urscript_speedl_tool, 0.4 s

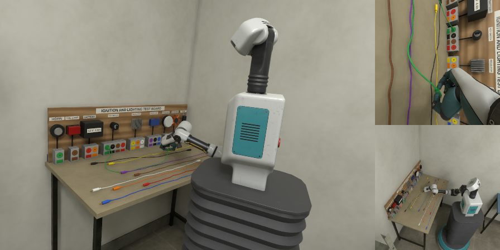R -57 495 1409, 13 81 57, -99 9 10, 2, tips 17 34 106, 18 58 108, 6 45 63, -10 42 56, -22 41 51. Base. Camera 555, 3 22 97, 99 -12 0

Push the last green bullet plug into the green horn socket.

speedl(in_tool([0.029, 0.035, -0.040, -0.04, 0.00, -0.12]), a=5)
rq_move(255)
set_thumb([0.000, 0.000, 0.000])
set_index([0.000, 0.000, 0.000])
set_middle([0.000, 0.000, 0.000])
set_ring([0.000, 0.000, 0.000])
set_little([0.000, 0.000, 0.000])
set_base([0.000, 0.000, 0.000])
